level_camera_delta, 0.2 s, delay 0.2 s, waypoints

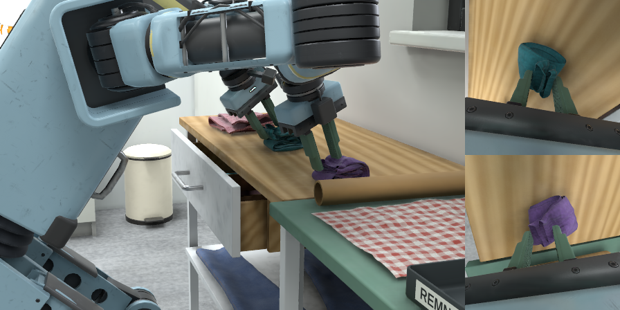R 160 254 1088, 32 93 19, 79 -37 49, 33. L 79 255 1376, 48 83 28, -71 55 -43, 33. Base. Camera 1085, 0 22 97, 100 0 0

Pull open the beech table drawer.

R495490500500500500503 L495489500500500500500 B500500500
